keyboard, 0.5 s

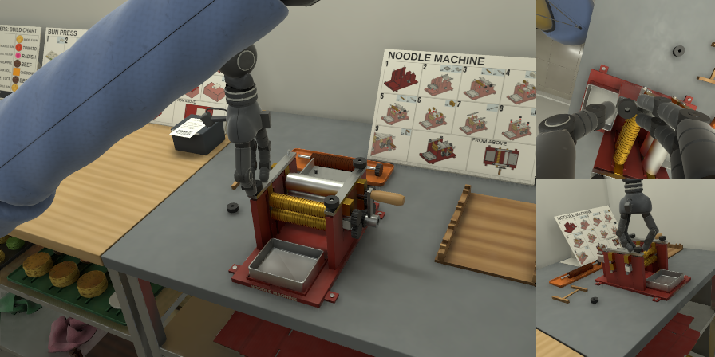R -91 573 931, 0 100 0, 21 0 98, 30, tips 0 -27 177, 15 26 178, -15 26 178. Base. Camera 760, -6 52 85, 99 11 0

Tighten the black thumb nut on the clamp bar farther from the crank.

> d3 w1 q50 z3
